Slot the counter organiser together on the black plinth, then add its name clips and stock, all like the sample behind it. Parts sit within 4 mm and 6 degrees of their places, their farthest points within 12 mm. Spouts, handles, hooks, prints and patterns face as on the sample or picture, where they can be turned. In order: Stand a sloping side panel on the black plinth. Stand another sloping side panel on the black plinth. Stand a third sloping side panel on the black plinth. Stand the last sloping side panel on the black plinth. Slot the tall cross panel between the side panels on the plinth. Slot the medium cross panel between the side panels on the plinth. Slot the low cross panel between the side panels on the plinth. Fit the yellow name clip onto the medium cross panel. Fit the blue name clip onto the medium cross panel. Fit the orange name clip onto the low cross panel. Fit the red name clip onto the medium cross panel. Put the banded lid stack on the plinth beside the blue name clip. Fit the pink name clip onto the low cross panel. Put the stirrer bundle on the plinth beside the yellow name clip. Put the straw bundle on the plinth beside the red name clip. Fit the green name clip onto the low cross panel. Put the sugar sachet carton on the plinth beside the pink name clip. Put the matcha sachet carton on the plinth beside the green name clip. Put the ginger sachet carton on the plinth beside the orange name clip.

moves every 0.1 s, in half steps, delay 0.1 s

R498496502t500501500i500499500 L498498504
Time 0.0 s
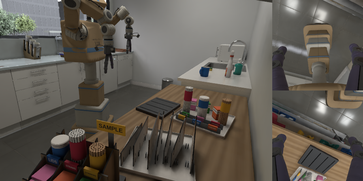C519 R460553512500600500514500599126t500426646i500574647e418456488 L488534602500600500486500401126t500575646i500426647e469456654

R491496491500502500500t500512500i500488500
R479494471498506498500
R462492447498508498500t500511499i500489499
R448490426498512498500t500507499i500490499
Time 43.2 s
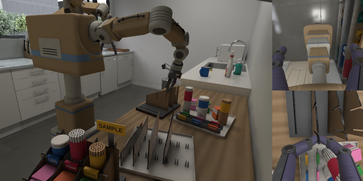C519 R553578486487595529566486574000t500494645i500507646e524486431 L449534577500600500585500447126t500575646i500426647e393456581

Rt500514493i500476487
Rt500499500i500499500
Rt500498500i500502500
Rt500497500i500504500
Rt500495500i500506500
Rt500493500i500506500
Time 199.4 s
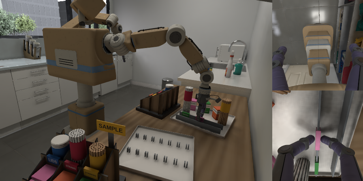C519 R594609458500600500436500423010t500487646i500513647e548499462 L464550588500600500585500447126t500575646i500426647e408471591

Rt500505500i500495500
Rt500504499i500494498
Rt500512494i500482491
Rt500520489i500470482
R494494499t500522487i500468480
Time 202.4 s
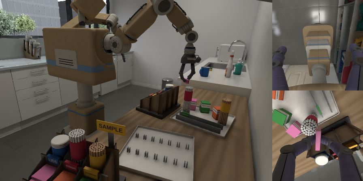C519 R574561484500600500404500472003t500491645i500510646e528464459 L464550588500600500585500447126t500575646i500426647e409471591

R434510579500552502500
R434514579502552500500
R436514579502554500500
R434516579504554502500
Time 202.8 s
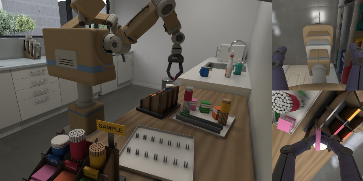C519 R560563502500600500401500511003t500491645i500510646e531465462 L464550588500600500585500447126t500575646i500426647e408471591

R434522579504552502500
R439540571502548502500
R446558564502544502500
R458572549502534502500e539546567
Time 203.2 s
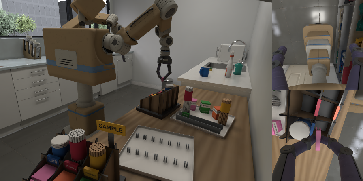C519 R547569519500600500412500548003t500491645i500510646e536468474 L464550588500600500585500447126t500575646i500426647e409471591

R468582537502526502500e539556561
R482570518
R493552505502504500500
R498526500
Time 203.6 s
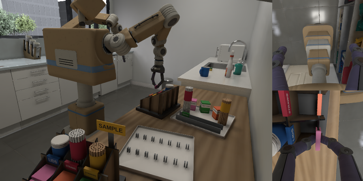C519 R540586528499600500423499563003t500491645i500510646e543477487 L464550588500600500585500447126t500575646i500426647e409471591

hold
hold
hold
R498506500500502500500
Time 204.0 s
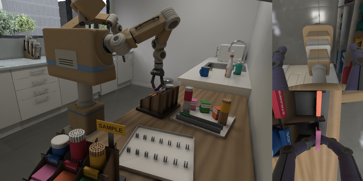C519 R540589528499600501423499564003t500491645i500510646e544479488 L464550588500600500585500447126t500575646i500426647e408471591

R498514500
R498514500
R498512500
R498514500
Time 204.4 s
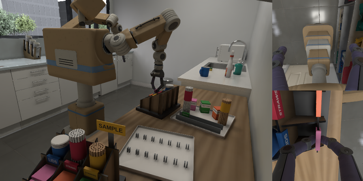C519 R541592528499600501423499564003t500491645i500510646e545481490 L464550588500600500585500447126t500575646i500426647e408471591

R496518498
R496520498502500498500
R498522500
R498524500
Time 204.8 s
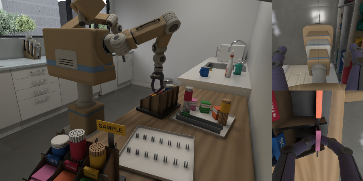C519 R541596528499600501423499564003t500491645i500510646e546484491 L464550588500600500585500447126t500575646i500426647e408471591

R498520498
R498520498
R498518498
R498508498
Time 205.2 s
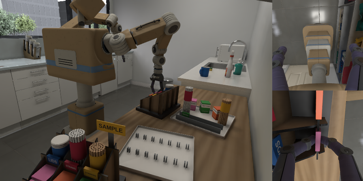C519 R541598528500600502423498564002t500491645i500510645e546485492 L463550588500600500585500447126t500575646i500426647e409471591

R498498498
R498498498
hold
hold
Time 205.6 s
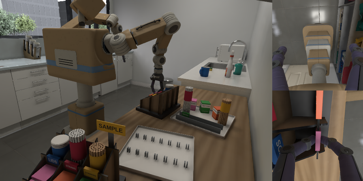C519 R541598528499600502423498564003t500491645i500510645e546485492 L464550588500600500585500447126t500575646i500426647e409471591

Rt500511495i500483492
Rt500501500i500499500
Rt500498500i500502500
Rt500496500i500504500
Rt500496500
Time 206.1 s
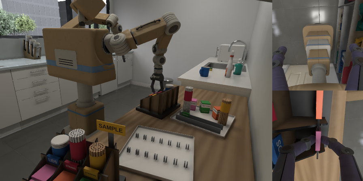C519 R541598528500600502423498564006t500489645i500512646e546485492 L464550588500600500585500447126t500575646i500426647e409471591

Ri500503500
R496496500t500498500
Rt500498500i500502500
Rt500498501i500502501
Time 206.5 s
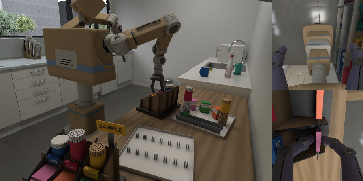C519 R541598528499600502423498564013t500485645i500515646e546485492 L464550588500600500585500447126t500575646i500426647e408471591

Rt500498501
hold
Rt500499500
R496482498
R496460498
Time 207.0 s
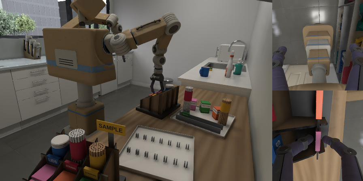C519 R541598528499600502423498564018t500483646i500517647e546485492 L464550588500600500585500447126t500575646i500426647e408471591

R498446500
R498444500
R496458500
R498480500
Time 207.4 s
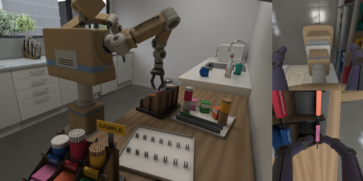C519 R541587528500600502423498564018t500482646i500517647e544479487 L464550588500600500585500447126t500575646i500426647e408471591

R498494500
hold
hold
R496492500e501496506 L496492498e502496498
R496478500e502484504 L496478500e502482498
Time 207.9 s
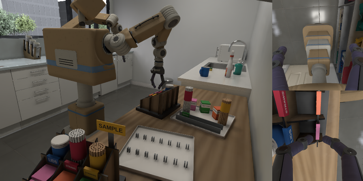C519 R541586528499600502423498564018t500482646i500517647e543477486 L464550588500600500585500447126t500575646i500426647e409471591

R498464500e502470502 L496464500e502468496
R498456498e502464502 L496458500e502462496
R496458498e502464504 L496460498e504462496
R496472500e501476506 L496472498e504474498
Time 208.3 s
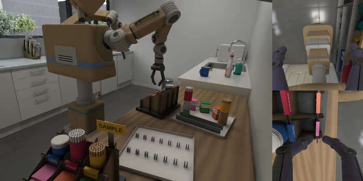C519 R541579528500600502423498564018t500482646i500517647e543471486 L464543588500600500585500447126t500575646i500426647e408464591

Re502492504 L496488500
hold
hold
hold
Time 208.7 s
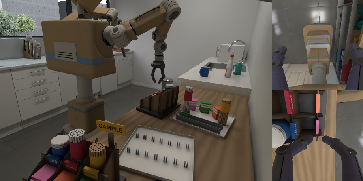C519 R541577528499600502423498564018t500482646i500517647e543468487 L464540588500600500585500447126t500575646i500426647e409461591

hold
B501500500
B507498500
L496498500 B516495500
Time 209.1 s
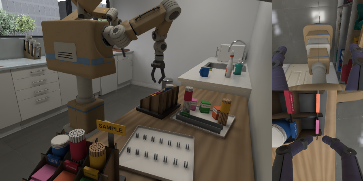C519 R541576528500600502423498564018t500482646i500517647e543468487 L464540588500600500585500447126t500575646i500426647e409461591

B524493501
B531491501
B535490501
B535490501
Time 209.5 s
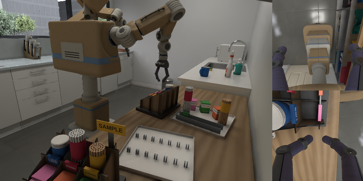C519 R550577537499600502423498564018t500482646i500517647e551468494 L473540596500600500585500447126t500575646i500426647e417461597

B534490501
B528492500
B521494500
B511497501
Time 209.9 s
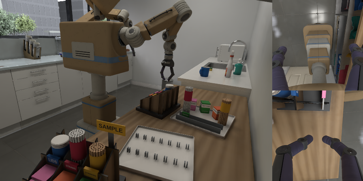C519 R561577546499600502423498564018t500482646i500517647e562468504 L484540606500600500585500448126t500575646i500426647e427460608

hold
hold
hold
hold
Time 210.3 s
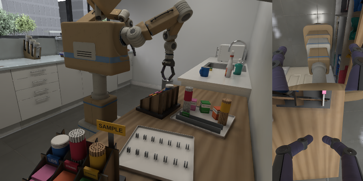C519 R561576547500600502423498564018t500482646i500517647e564468506 L484539607500600500585500448126t500575646i500426647e429460610

hold
hold
hold
hold
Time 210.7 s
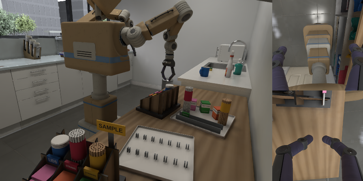C519 R562577548499600502423498564018t500482646i500517647e564468506 L485540607500600500585500448126t500575646i500426647e429461610

R508494481500508500500t500488500i500512500
R525494461500518500500t500480500i500520500
R539492440500530500500
R549490423498538500500
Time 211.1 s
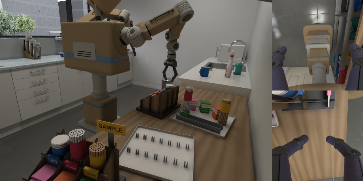C519 R566576542499600502430498571044t500469646i500529647e565469501 L485540607500600500585500448126t500575646i500426647e429461610

R552488415498540500500
R554488414498542500500
R554490414498542498500
R554490414498540498500e480504445
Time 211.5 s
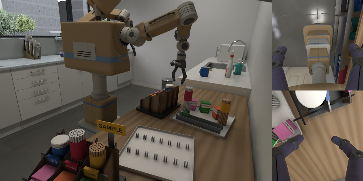C519 R578574524499600502454498589058t500463646i500537647e564474481 L485540607500600500585500448126t500575646i500426647e429461610

R555488412496542500500
R555486410496542500500
R557488412498542498500
R554490414498540498500
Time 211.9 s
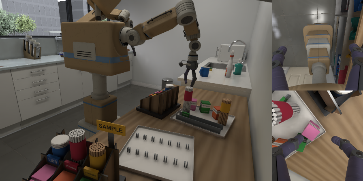C519 R590573505499600502484498599058t500463646i500537647e559473470 L485540607500600500585500448126t500575646i500426647e429461610

R555488412496542500500
R554488414498542500500
R556488414498542498500
R554488414498542498500
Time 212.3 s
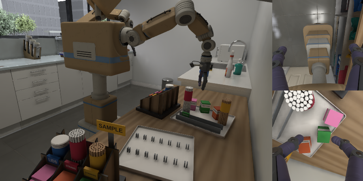C519 R603571486499600501517499599058t500463646i500537647e557474466 L485540607500600500585500448126t500575646i500426647e429461610

R552490413498540498500
R554490414496540500500
R554490416496542500500
R551490421498540498500e537544545
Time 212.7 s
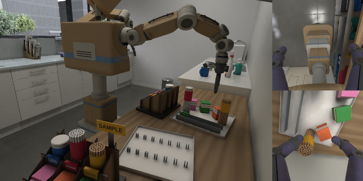C519 R616569467499600500546500589058t500463646i500537647e561479469 L485540607500600500585500448126t500575646i500426647e429461610

R540490436498530496500e528540535
R525490455498520498500e519536524
R511494475498510498500e511524513
hold
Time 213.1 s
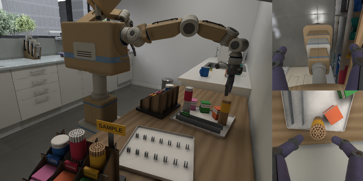C519 R624568454499600500563501577058t500462646i500537647e567487476 L485540607500600500585500448126t500575646i500426647e429461610

hold
hold
hold
hold
R492496501
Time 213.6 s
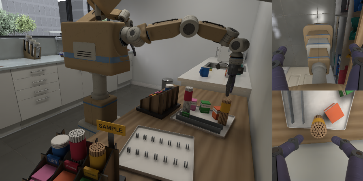C519 R625568454500600499564501577058t500462646i500537647e568488476 L485540607500600500585500448126t500575646i500426647e429461610

hold
hold
R492496499
hold
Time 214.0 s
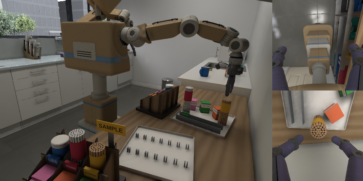C519 R625568454500600499563501577058t500462646i500537647e567488476 L485540607500600500585500448126t500575646i500426647e429461610

hold
R494514501502502500500
R494532501
R496538502
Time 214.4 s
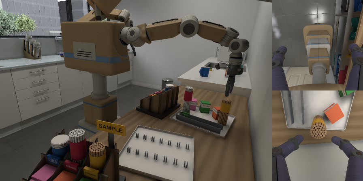C519 R624570454500600500564500577058t500462646i500537647e568489476 L485540607500600500585500448126t500575646i500426647e429461610

R496538502
R494532501
R492524501
R494510501
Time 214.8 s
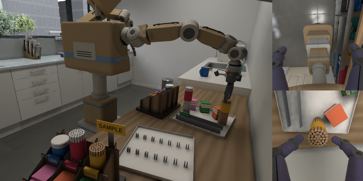C519 R625579455499600500564500577058t500462646i500537647e568494475 L485540607500600500585500448126t500575646i500426647e429461610

R494500499500500498500
hold
Rt500505500i500495500
hold
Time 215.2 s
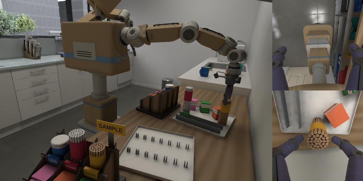C519 R625581455500600500564500577058t500462646i500537647e568495475 L485540607500600500585500448126t500575646i500426647e429461610

Rt500505500i500495500
Rt500505500i500495500
Rt500505500i500495500
Rt500505500i500495500
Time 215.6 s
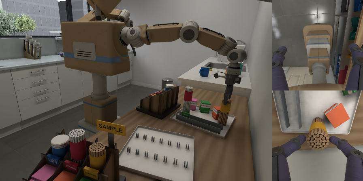C519 R625581455500600500564500577047t500468646i500532647e568495475 L485540607500600500585500448126t500575646i500426647e429461610

Rt500505500i500498500
Rt500503499i500495499
Rt500506498i500489497
Rt500508497i500484496
Ri500486496
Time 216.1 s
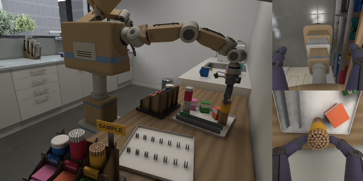C519 R625581455500600500564500577042t500472646i500530647e568495475 L485540607500600500585500448126t500575646i500426647e429461610

R492484501t500509498i500486497
R492470501
R494454501
R494440499
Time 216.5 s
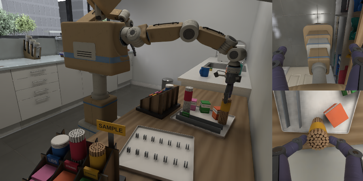C519 R625578455500600500564500577040t500472646i500528647e568493475 L485540607500600500585500448126t500575646i500426647e429461610

R492430501
R492424501
R492432501
R494450499
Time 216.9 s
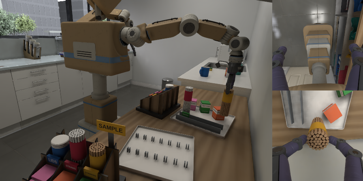C519 R625564455501600500564500577040t500472646i500528647e567486476 L485540607500600500585500448126t500575646i500426647e429461610

R494472499
hold
hold
hold
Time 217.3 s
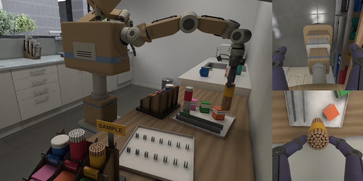C519 R625558455500600500564500577040t500472646i500528647e567483478 L485540607500600500585500448126t500575646i500426647e429461610

hold
B493504500
B482512500
B470520499
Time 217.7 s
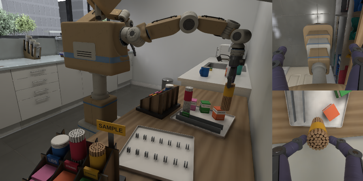C519 R624558455500600500564500577040t500472646i500528647e566483477 L484540607499600500585500448126t500575646i500426647e428461609

B460525499
B454529499
B454530499
B455529499
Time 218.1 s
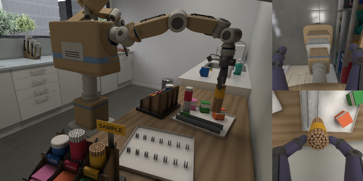C519 R605557445500600500564499577040t500472646i500528647e548482468 L465539598500600500585500447126t500575646i500426647e410460602

B462524499
B471518499
B484511499
hold
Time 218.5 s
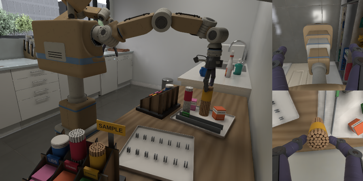C519 R587558436500600500565500576040t500472646i500528647e530483460 L448539589500600500585500447126t500575646i500426647e393461592

hold
hold
hold
hold
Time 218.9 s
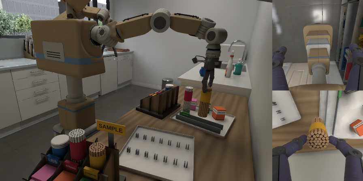C519 R587559436500600500565500576040t500472646i500528647e529483459 L448540589499600500585500447126t500575646i500426647e392461592

hold
hold
hold
hold
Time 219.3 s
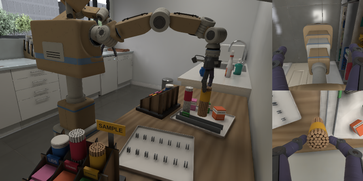C519 R586558435500600500565500576040t500472646i500528647e528483459 L447540589500600500585500447126t500575646i500426647e391461592

hold
R480486514
R464476532
R448464550
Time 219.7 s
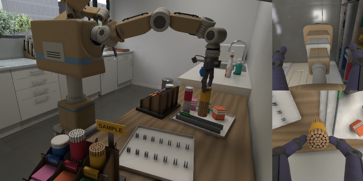C519 R585558436500600500565500576040t500472646i500528647e528481458 L447540589500600500585500447126t500575646i500426647e391461592

R436458563
R430454566
R430452568500498502500e452448476
R432454569e457450491
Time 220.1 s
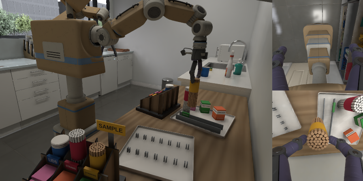C519 R574550449501600500565499576040t500472646i500528647e517469449 L447540589500600500585500447126t500575646i500426647e391461592

R429454570e460458493
R432456569e466468496
R431458571e465464504
R429470572e473472505
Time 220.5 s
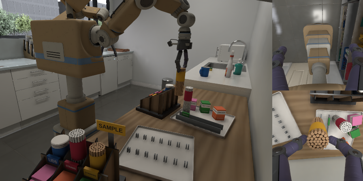C519 R560540464501600499564500577040t500472646i500528647e507459446 L447540589500600500585500447126t500575646i500426647e391461592

R427484576e484486500
R429498572504498502500e496498498
R436508563e504504498
R454520545
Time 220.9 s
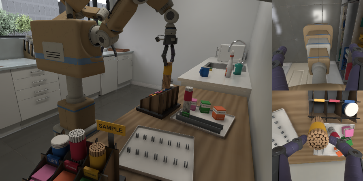C519 R545537480501600499563500577040t500472646i500528647e502455445 L447540589500600500585500447126t500575646i500426647e392461592

R473526527
R486518513
hold
R494498499
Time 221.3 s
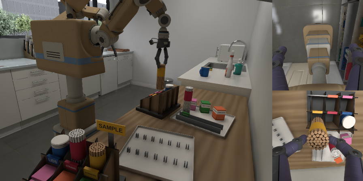C519 R539541487501600500563499578040t500472646i500528647e504457445 L447540589500600500585500447126t500575646i500426647e392461592

hold
R496500500
R496516500500500502500
R496532498
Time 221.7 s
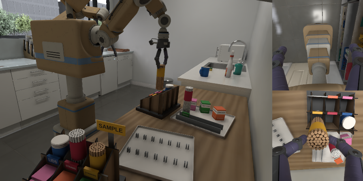C519 R539542487500600501563499578040t500472646i500528647e504457445 L447540589500600500585500447126t500575646i500426647e391461592

R496538496
R496536498502500500500
R496536498
R496536498
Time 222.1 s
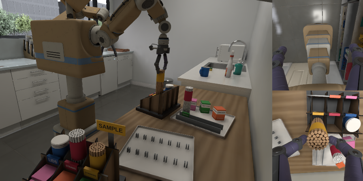C519 R539550486499600501563500578040t500472646i500528647e508462444 L447540589500600500585500447126t500575646i500426647e392461592

R496540500
R496548500
R496560500
R496564500
